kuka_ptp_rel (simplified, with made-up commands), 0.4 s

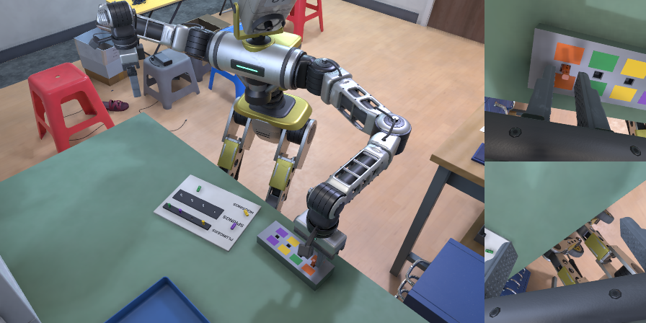R joints 124 65 -89 117 -62 111 -80, 326 -270 257, 0 0 -100, -68 -74 0, 110. L joints 89 58 -89 74 -91 90 -1, 507 405 63, 0 0 -100, -29 -96 0, 22. Torso joints 300. Base. Camera 1056 519 879, -64 -36 -68, -49 87 -1

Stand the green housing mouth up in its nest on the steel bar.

R: PTP_REL {A1 -0.10, A2 -0.12, A3 -0.07, A4 -0.05, A5 -0.09, A6 -0.09, A7 0.01}
L: PTP_REL {A1 0.26, A2 -0.25, A3 0.96, A4 -0.49, A5 -0.10, A6 1.24, A7 -28.03}
